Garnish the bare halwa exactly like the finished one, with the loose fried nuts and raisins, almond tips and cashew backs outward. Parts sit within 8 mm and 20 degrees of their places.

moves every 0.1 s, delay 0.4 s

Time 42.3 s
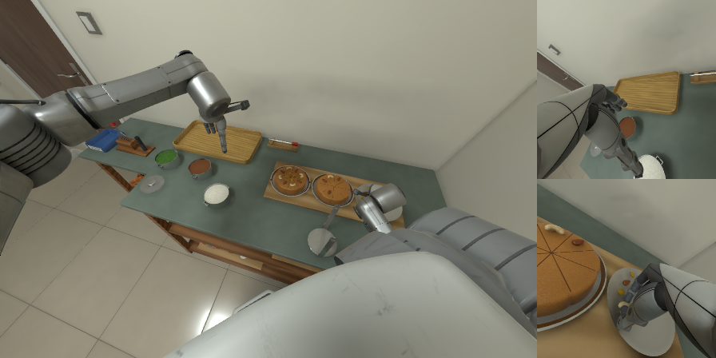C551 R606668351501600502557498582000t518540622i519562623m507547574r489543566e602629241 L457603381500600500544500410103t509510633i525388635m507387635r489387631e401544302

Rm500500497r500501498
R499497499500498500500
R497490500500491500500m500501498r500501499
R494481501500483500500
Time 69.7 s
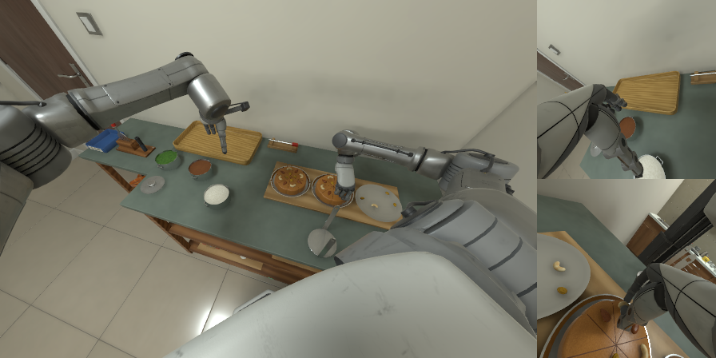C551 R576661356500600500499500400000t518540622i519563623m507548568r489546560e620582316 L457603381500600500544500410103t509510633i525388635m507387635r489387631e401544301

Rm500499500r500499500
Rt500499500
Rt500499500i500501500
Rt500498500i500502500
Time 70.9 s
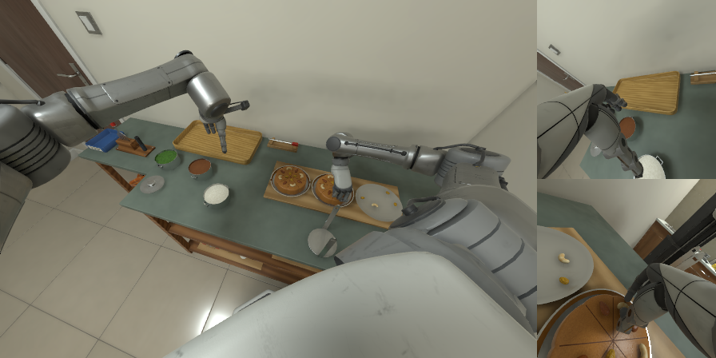C551 R575660356500600500502500400004t517536622i519566623m507547574r489544566e620579318 L457603381500600500544500410103t509510633i525388635m507387635r489387631e400544301

Rr500500501
hold
R505495498500501500500t500498500i500502500
R515488497500504501500
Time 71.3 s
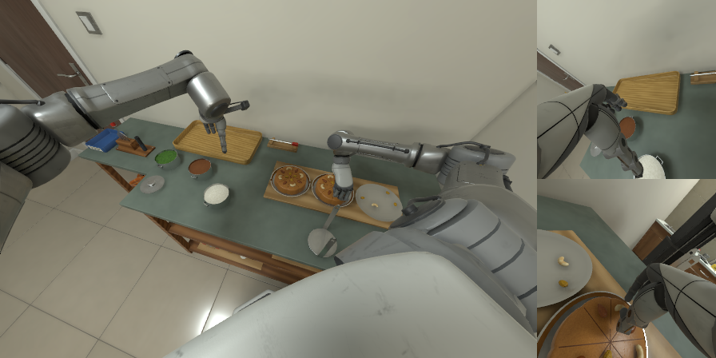C551 R575659356500600500502500400005t517535622i518566623m507547579r489544571e620579318 L457603381500600500544500410103t509510633i525388635m507387635r489387631e401544301

R526486495500507501500
R533489494500509500500
R536495494499509500500
R537497494499510500500
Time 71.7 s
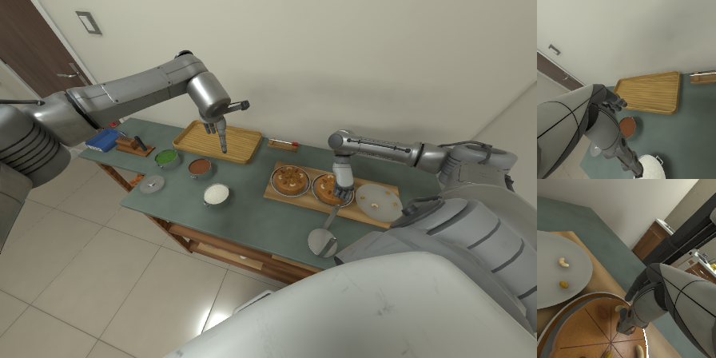C551 R578658355500600500500500400007t517534622i518568623m506547580r489544571e622576317 L457603381500600500544500410103t509510633i525388635m507387635r489387631e401544301

R537499494500510500500
R537499494500510500500
R537500494500510500500
R537501493500510499500
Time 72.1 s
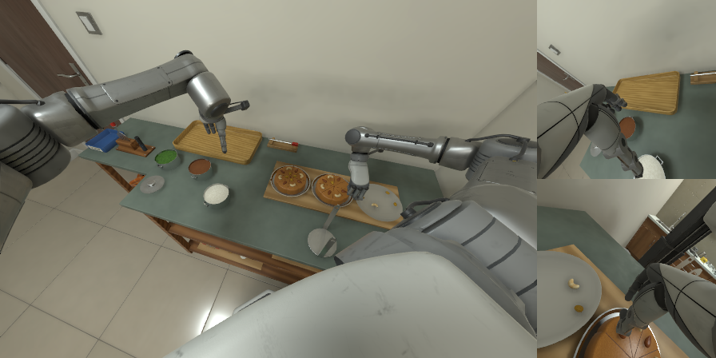C551 R592655353500600499486499401007t517534622i518568623m506547580r489544571e628567311 L457603381500600500544500410103t509510633i525388635m507387635r489387631e400544301

R532505494500509499500
R523508495499508500500
R512507497500506500500
R504503498
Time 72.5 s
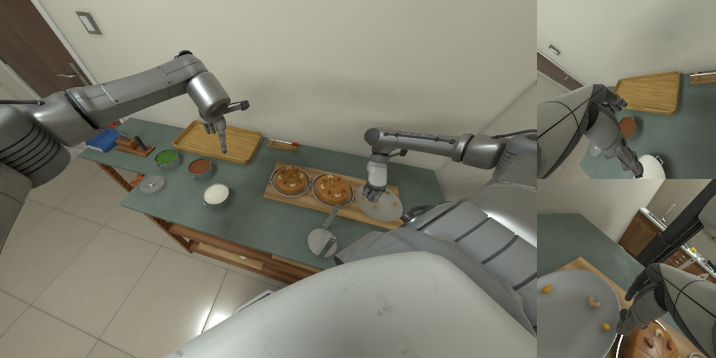C551 R607656351499600499472499404007t517534622i518568623m506547580r489544571e632561306 L457603381500600500544500410103t509510633i525388635m507387635r489387631e400544301

hold
hold
hold
R503509498
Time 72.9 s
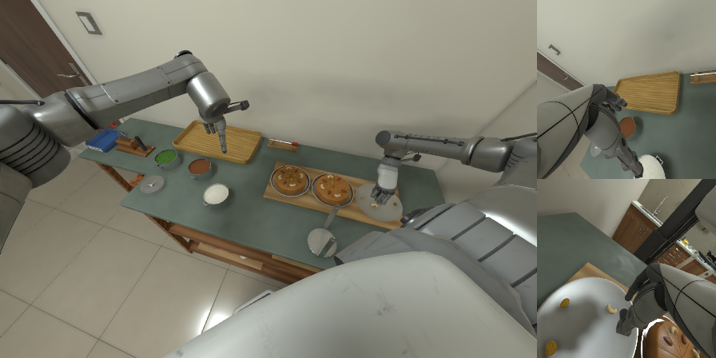C551 R614659350499600499464498407007t517534622i519568623m506547580r489544571e633562304 L457603381500600500544500410103t509510633i525388635m507387635r489387631e400544301

R505520497
R504525497
R501522498
R500516498
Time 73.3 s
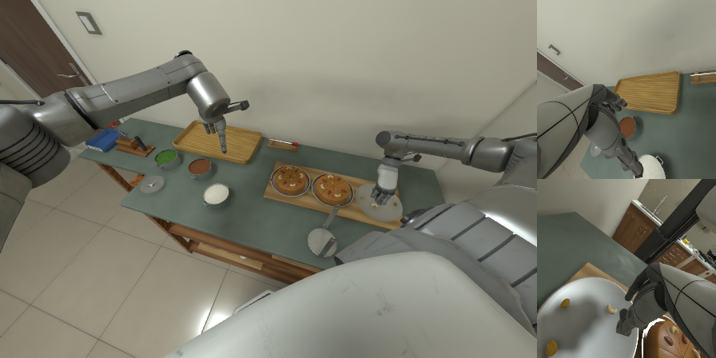C551 R614660350499600499464499407007t517534622i519568623m506547580r489544571e633563304 L457603381500600500544500410103t509510633i525388635m507387635r489387631e400544301

R499511498
hold
hold
R500499498
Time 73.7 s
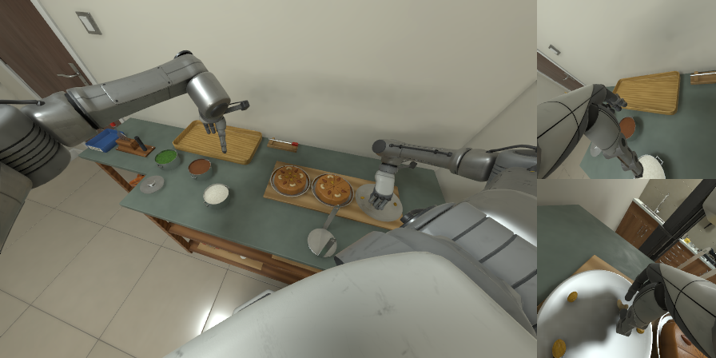C551 R615669349499600498464498407007t517534622i518568623m506547580r489544571e631571304 L457603381500600500544500410103t509510633i525388635m507387635r489387631e400544301

Rt500501500i500499500
Rt501504500i500496500
hold
Rt501504500i500496500
Rt500504500i500496500
Rt500504500
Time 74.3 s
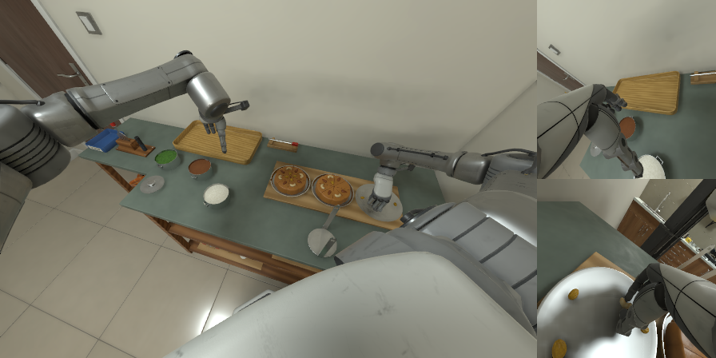C551 R615671349499600499464498407007t517534622i519567623m506547580r489544571e631572304 L457603381500600500544500410103t509510633i525388635m507387635r489387631e400544301

Rt500499500i500501500
Rt500502499i500498499m500501499r500500499
Rt500505498i501495498m500500497r500500497
Rm500500496
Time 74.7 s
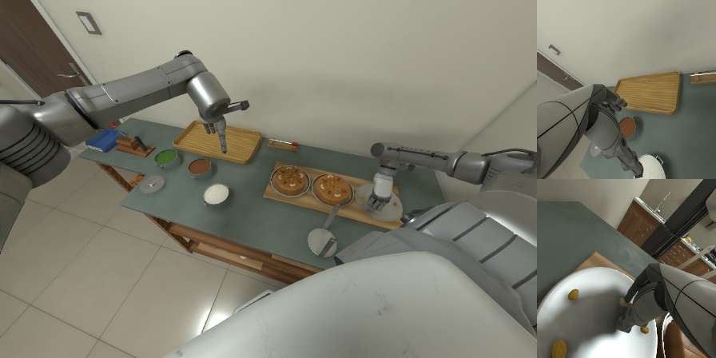C551 R615671349499600499464498407000t518539622i519564623m506546580r489544571e631572304 L457603381500600500544500410103t509510633i525388635m507387635r489387631e400544301

Rr500500497
R499496499t500505498i500495498m500500497r500500497
R500491499m500500497r500500497
R500484499m500500497r500500497
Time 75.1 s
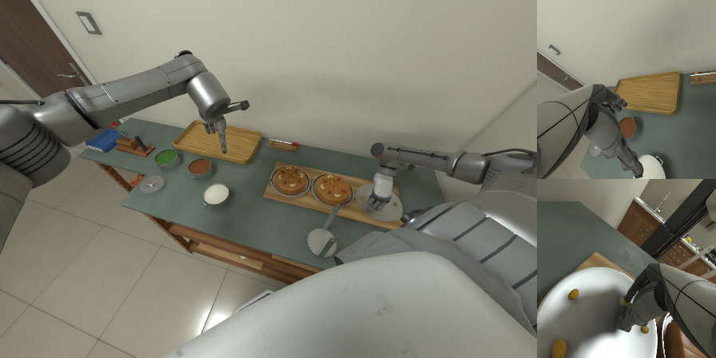C551 R615671349499600499464498407000t518540622i519563623m506547578r489544569e631572304 L457603381500600500544500410103t509510633i525388635m507387635r489387631e400544301

R500480498t500505499m500500497r500501497
R500484498t500505499m500500497r500501497
hold
Rt500505498i501495498m500501497r500501498
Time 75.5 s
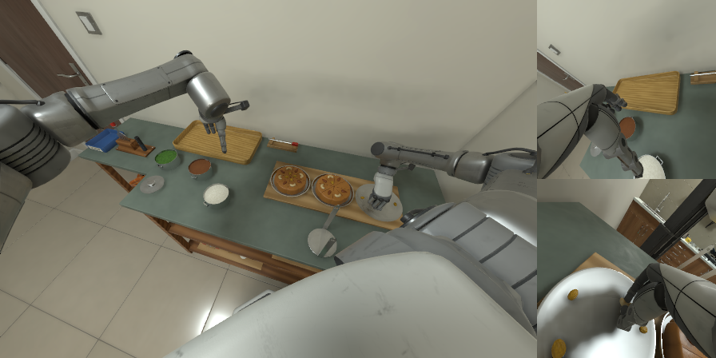C551 R615670349499600499464499407000t518540622i519562623m507547574r489544566e631571304 L457603381500600500544500410103t509510633i525388635m507387635r489387631e400544301

hold
R499497500499502500500
R495487502500509500500t500504499m500501499r500501499
R490477506500517500500
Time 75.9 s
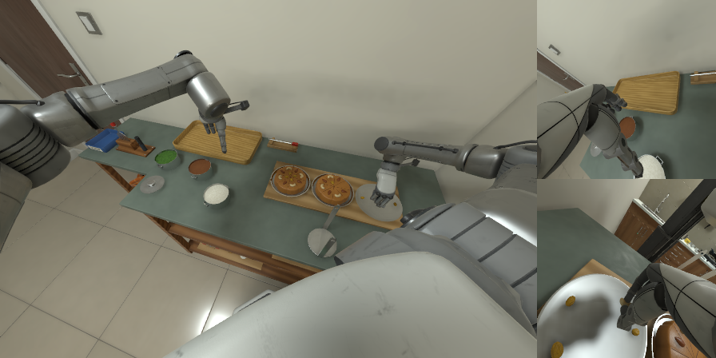C551 R615664349499600499464499407000t518540622i519563623m507547570r489545562e632566304 L457603381500600500544500410103t509510633i525388635m507387635r489387631e400544301

R483476511500524500500e501485502
R477482516500529500500
R472490520501530500500
R471495521501531500500
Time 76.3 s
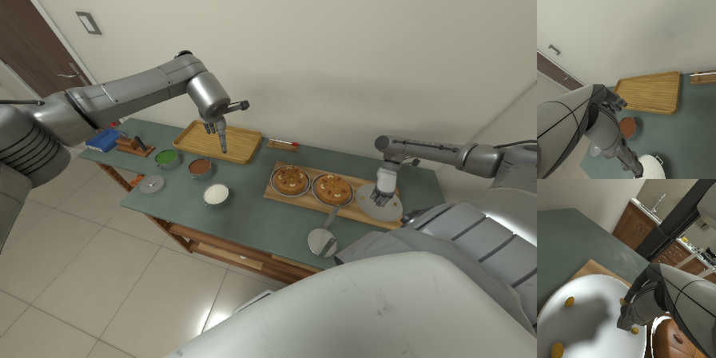C551 R614661350499600498456498410000t518540622i519563623m507548568r489546561e633563303 L457603381500600500544500410103t509510633i525388635m507387635r489387631e400544301

R470499521501531500500
R470500521501531500500
R470504521501530500500
R472508519501530500500e498508501
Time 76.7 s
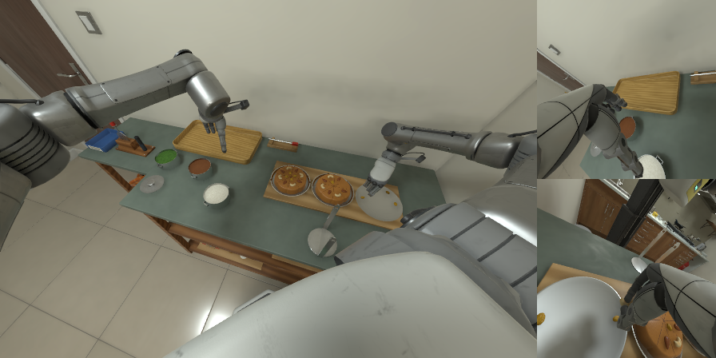C551 R605655358500600499425499434000t518540622i519562623m507549568r489546561e633560304 L457602381500600500544500410103t509510633i525388635m507387635r489387631e400544301

R479513514501526501500e498508501
R486514509501521501500e499509499
R493513504501512500500
R497508500t500503499i501497499
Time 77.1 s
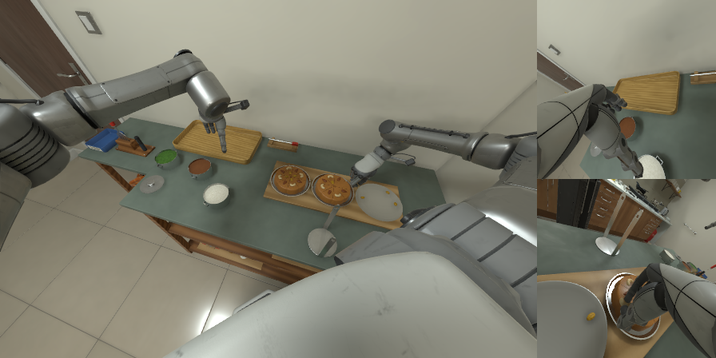C551 R593656367500600499404500473000t518540622i519562623m507549568r489546561e632563305 L457602381500600500544500410103t509510633i525388635m507387635r489387631e400544301

R499503499501501500500t500501500i500499500
Rt500499500i500501500
hold
Rt500499500
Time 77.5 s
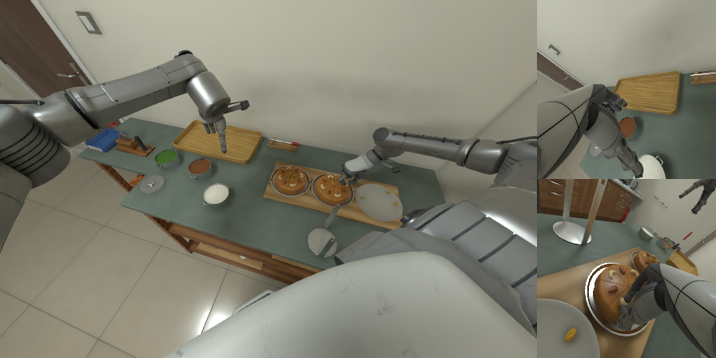C551 R588662371500600499400500497000t518540622i519562623m507549568r489546561e632565304 L457603381500600500544500410103t509510633i525388635m507387635r489387631e400544301

Rt500499500i500501500
Rt500498500i500502500
hold
R499498498t500498500m500499504r500499503
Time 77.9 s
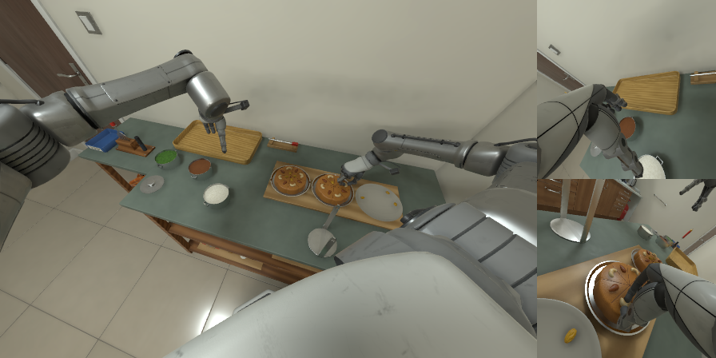C551 R588663371500600499400500498001t518539622i519564623m507549568r489546561e632566304 L457603381500600500544500410103t509510633i525388635m507387635r489387631e400544301

R499492498m500499506r500498506
R500487499t500499500m500500506r500497507
R500489499t500499500i499500500m500500507r500499506
Rm500500506r500500505
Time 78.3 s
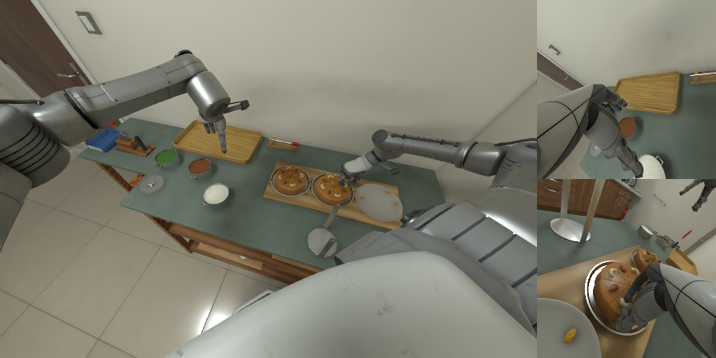C551 R588663371500600499400500498004t517537622i519566623m507549568r489546561e632566304 L457603381500600500544500410103t509510633i525388635m507387635r489387631e400544301

Rm500499504r500500503
Rm500500502
R501497498t500498500i500502500
R509491495501502500500m500500501
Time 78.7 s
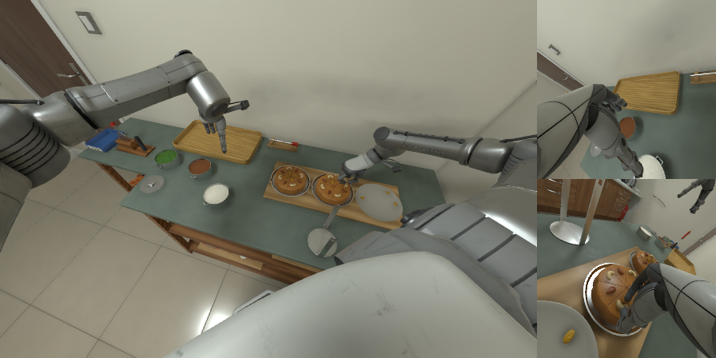C551 R588659371500600500400500498005t517536622i519566623m507547577r489544569e633563304 L457603381500600500544500410103t509510633i525388635m507387635r489387631e400544301

R520486491501505499500i500501500
R531487486500507499500
R539492483500508499500
R543497482500508499500
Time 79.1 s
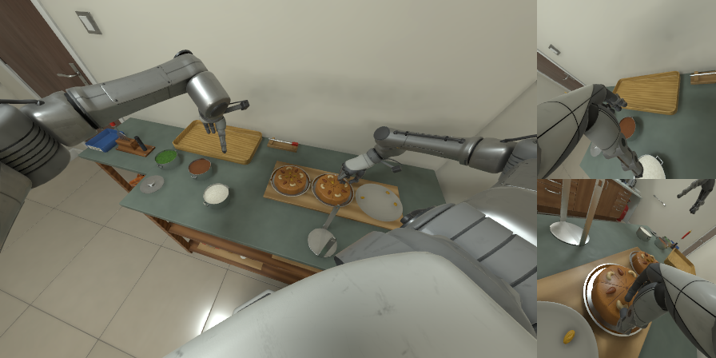C551 R588659371500600499400500498006t517535622i518567624m507547579r489543571e633561303 L457603381500600500544500410103t509510633i525388635m507387635r489387631e400544301

R543498483500508499500e506487488
R543499483499509499500
R543499483500509499500
R542499482500508498500
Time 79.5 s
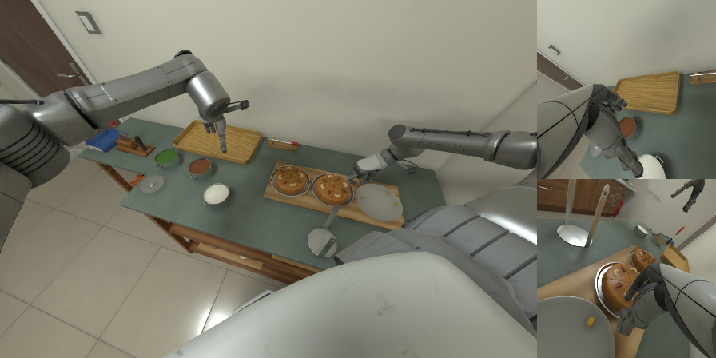C551 R602655366502600500400502508007t517534622i518568624m507547580r489543571e637551297 L457603381500600500544500410103t509510633i525388635m507387635r489387631e400544301

R542499481499508498500e507504481
R541501482499508499500e506509481
R537504484500508499500
R527507488500507498500
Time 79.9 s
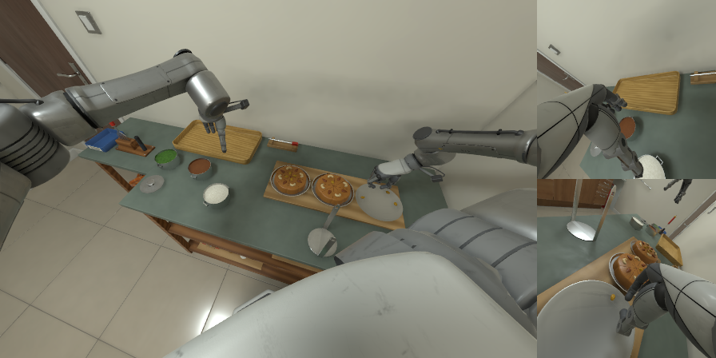C551 R620654359502600500402502520007t517534622i518568624m507547580r489543571e639546291 L457602381500600500544500410103t509510633i525388635m507387635r489387631e400544301

R516508492499506498500
R507505496499504499500
hold
hold
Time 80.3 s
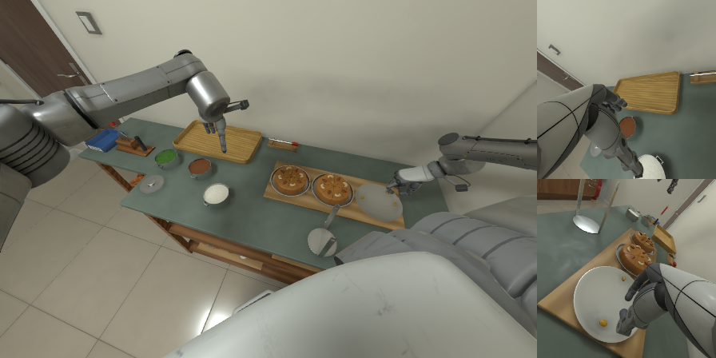C551 R636656352504600499405504531007t517534622i518568624m507547580r489543571e641549284 L456602381500600500544500410103t509510633i525388635m507387635r489387631e400544301

R499499498
R499501498
R498509496501499500500
R498518494501498500500
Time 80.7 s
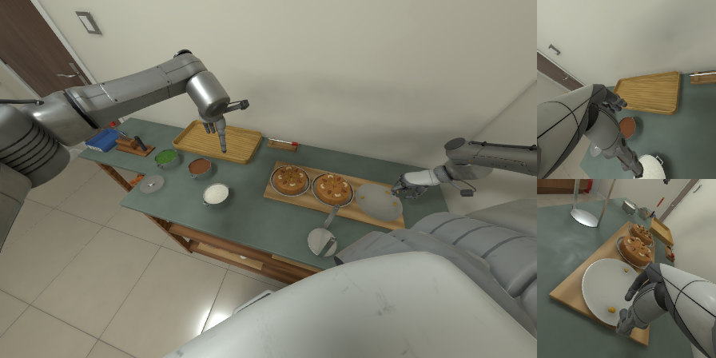C551 R639658351505600497407505536007t517534622i518568624m507547580r489543571e642550283 L456603381500600500544500410103t509510633i525388635m507387635r489387631e400544301

R498523494
R498522496500499500500
R499517497
R499511498
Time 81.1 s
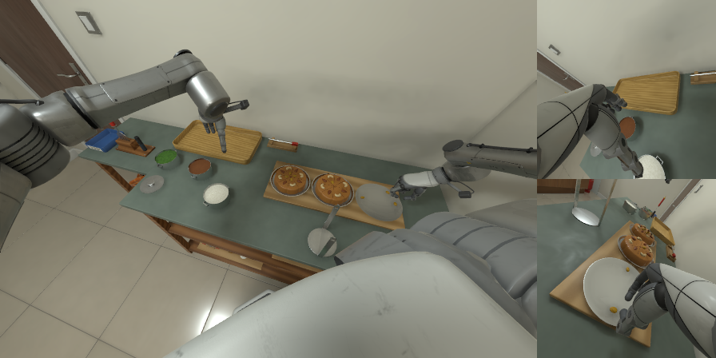C551 R639662350505600498406505535007t517534622i518568624m507547580r489543571e642554282 L456602381500600500544500410103t509510633i525388635m507387635r489387631e400544301

R499504499e498507505
Re498501505
hold
Rt500501500i499500501
